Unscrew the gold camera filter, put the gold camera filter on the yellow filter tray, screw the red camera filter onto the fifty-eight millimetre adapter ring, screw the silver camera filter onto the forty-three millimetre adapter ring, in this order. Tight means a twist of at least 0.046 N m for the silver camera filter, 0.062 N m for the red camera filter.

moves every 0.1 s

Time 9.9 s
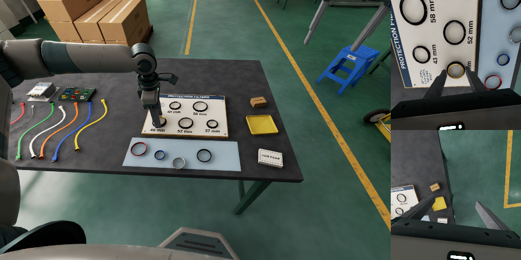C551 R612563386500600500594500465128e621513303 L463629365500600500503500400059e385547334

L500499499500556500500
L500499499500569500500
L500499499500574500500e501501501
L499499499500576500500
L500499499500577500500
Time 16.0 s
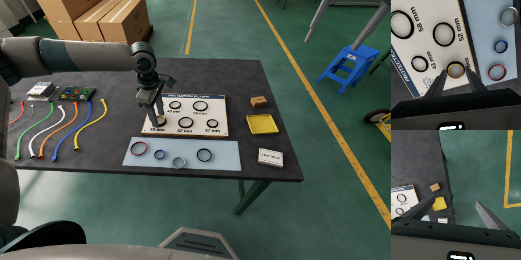C551 R611563386500600500594500465128e620513303 L463629365500600500469500405059e385546334

L500500499500574500500
L500499499500576500500e502498501
L500499499500577500500
L500499499500577500500
L500499499500577500500e501501501
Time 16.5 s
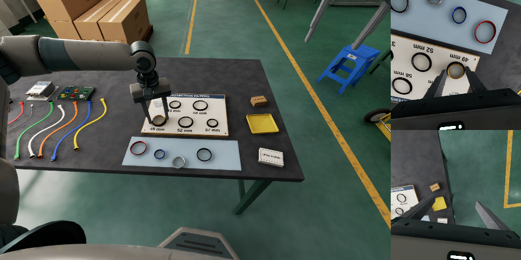C551 R611562386500600500594500465128e620513303 L463628365500600500403500478059e385545334

L499499499500577500500
L499499499500577500500e502498501
L500500499500577500500
L500499499500577500500
L500498499500577500500e503501502
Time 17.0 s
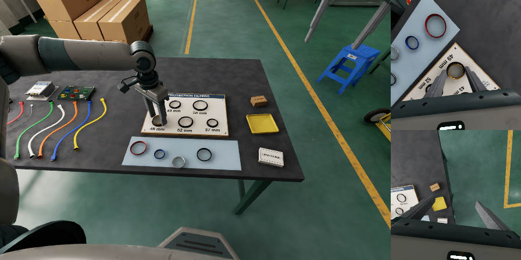C551 R611562386500600500594500465128e620513303 L463628365500600500432500573059e385545334

L500498499500577500500
L500499499501577500500e501499501
L500500499501565500496
L500500499501543500500
L500499499500521500496
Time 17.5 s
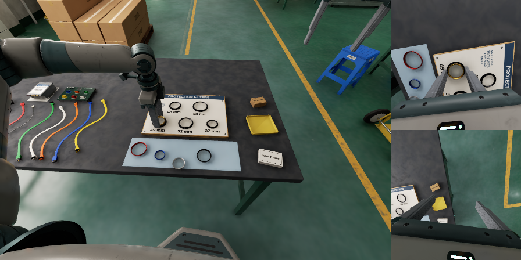C551 R611564387500600500594500465128e620513303 L463629365500600500511500599051e385547334

L500499499500508500500
L500499499500502500496
hold
L500499499500500500496
hold
L500499499500488500500
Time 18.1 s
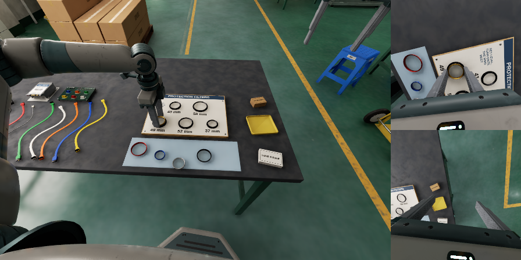C551 R611564386500600500594500465128e621513303 L463629365500600500514500599050e385547334

L500499499500465500500
L500499499500444500505e502500501
L500499499500431500500
L500499499500426500500
L500499499500424500500e502500501
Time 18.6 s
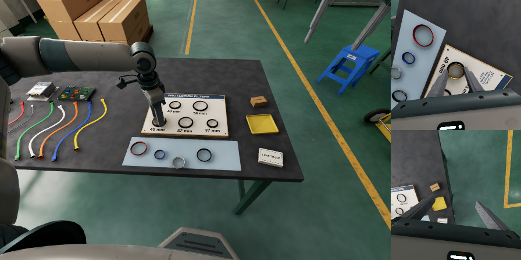C551 R611563386500600500594500465128e620513303 L463628365500600500441500581050e385546334

L500499499500423500500
L500499499500423500500
L500499499500423500500e501501501
L499499500500423500500
L499498500500423500500
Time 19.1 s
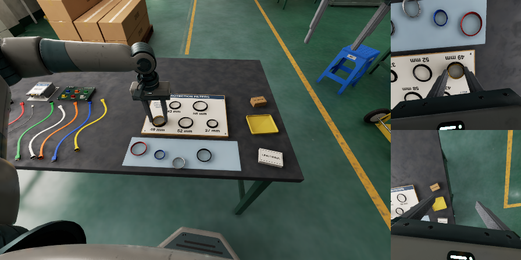C551 R611563387500600500594500465128e620513303 L463629365500600500401500490050e385546334

L499498500500423500500e502499501
L499498500500423500500
L499498500500423500500
L499497499500423500500
L499496499500423500500e502498501
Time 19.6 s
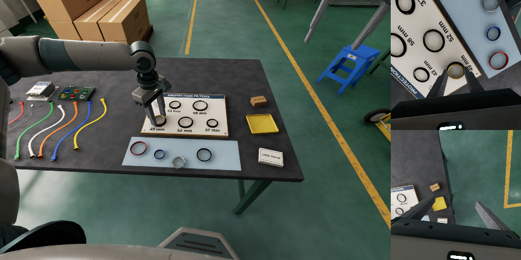C551 R611562386500600500594500465128e620513303 L463628365501600500459500409050e384546334

L499496499500435501500
L499496499500457501500
L499498499
hold
hold
